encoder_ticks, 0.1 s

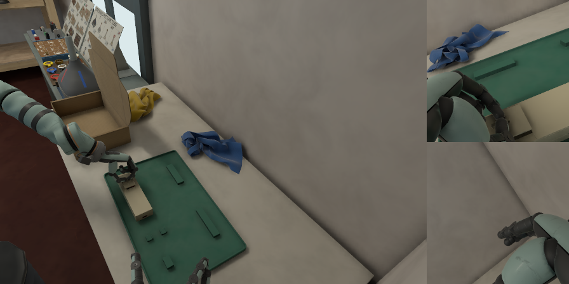R joints 18 -7 -2 139 49 -84 91, 456 -60 290, 33 93 -15, 94 -33 -1, 81, tips 13 -10 103, 18 89 104, 3 90 105. L joints -12 77 -14 128 33 -42 105, 381 338 42, 19 -43 -88, -92 -39 0, 0, tips 15 -32 90, 16 -44 92, 5 -38 53. Torso joints 236. Base. Camera 440 -245 678, 25 72 -64, 96 -27 7
2248,1971,2020,3628,2609,1092,3083,81,13,-10,103,18,89,104,3,90,105,1908,2922,1887,3503,2426,1566,3245,0,15,-32,90,16,-44,92,5,-38,53,236,0,0,2048

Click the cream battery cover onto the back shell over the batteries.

2247,1971,2020,3628,2608,1091,3083,81,13,-10,103,18,89,104,3,90,105,1909,2923,1887,3503,2427,1565,3245,0,15,-34,89,16,-42,91,5,-37,56,236,0,0,2048
